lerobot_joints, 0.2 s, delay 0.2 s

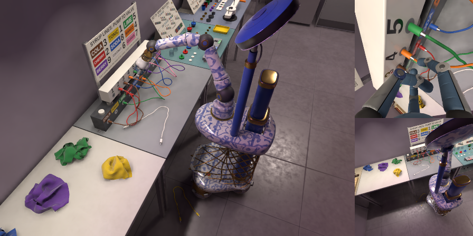R joints 34 31 50 84 -20 45 -158, 665 54 1067, 46 21 -86, -88 17 -43, 26, tips 0 28 102, 15 9 147, -15 9 147. Torso joints 497. Base. Camera -143 1226 2169, 27 -62 -74, -92 -39 -1
{"j1.pos": 33.8, "j2.pos": 31.5, "j3.pos": 50.0, "j4.pos": 84.4, "j5.pos": -19.6, "j6.pos": 45.1, "j7.pos": -157.5, "grip.pos": 18, "thumb_x.pos": 0.0, "thumb_y.pos": 28.3, "thumb_z.pos": 102.4, "index_x.pos": 15.0, "index_y.pos": 8.6, "index_z.pos": 146.5, "middle_x.pos": -15.3, "middle_y.pos": 8.6, "middle_z.pos": 146.6, "t1.pos": 497.4, "forward.pos": 0.0, "left.pos": 0.0, "turn_left.pos": 0.0}

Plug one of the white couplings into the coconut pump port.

{"j1.pos": 26.9, "j2.pos": 19.3, "j3.pos": 43.2, "j4.pos": 92.4, "j5.pos": -22.0, "j6.pos": 47.2, "j7.pos": -133.6, "grip.pos": 18, "thumb_x.pos": 0.0, "thumb_y.pos": 28.7, "thumb_z.pos": 102.9, "index_x.pos": 14.8, "index_y.pos": 8.6, "index_z.pos": 146.5, "middle_x.pos": -15.2, "middle_y.pos": 8.7, "middle_z.pos": 146.7, "t1.pos": 497.3, "forward.pos": 0.2, "left.pos": 0.0, "turn_left.pos": 0.0}
